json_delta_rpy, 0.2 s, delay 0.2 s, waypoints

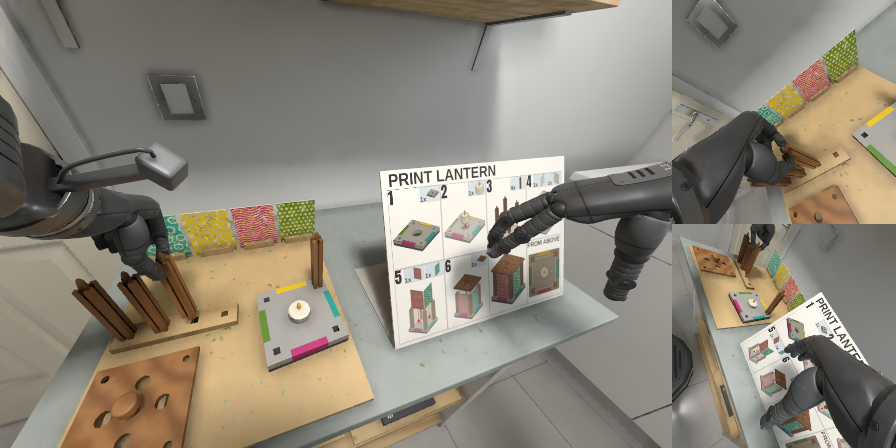R 356 -318 207, 0 0 -100, 71 71 0, 96, tips 15 -12 123, 21 106 124, 4 106 125, -13 107 122, -28 104 102. L 473 176 159, 0 1 -100, -99 -12 0, 4, tips 15 -33 124, 16 -60 125, 7 -44 63, -10 -41 57, -22 -41 51. Base. Head -10 21. Camera 214 -18 397, 80 -17 -58, -18 -98 4

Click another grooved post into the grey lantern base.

{"right": {"position": {"x": -0.4, "y": -0.2, "z": 0.2}, "rotation": {"roll": -0.2, "pitch": -0.9, "yaw": 0.0}, "thumb": {"thumb_x": -0.1, "thumb_y": 0.1, "thumb_z": 0.0}}, "left": {"position": {"x": 20.1, "y": -43.6, "z": 7.9}, "rotation": {"roll": -7.8, "pitch": 5.7, "yaw": 3.4}, "grip": 0.00, "thumb": {"thumb_x": 4.0, "thumb_y": -31.6, "thumb_z": -14.6}, "index": {"index_x": 5.3, "index_y": 30.6, "index_z": -15.6}, "middle": {"middle_x": 0.0, "middle_y": -0.9, "middle_z": -0.9}, "ring": {"ring_x": -0.5, "ring_y": -0.5, "ring_z": -0.4}, "little": {"little_x": 0.3, "little_y": 0.0, "little_z": -0.2}}, "base": {"forward": -0.2, "left": 0.2, "turn_left": 0.0}}
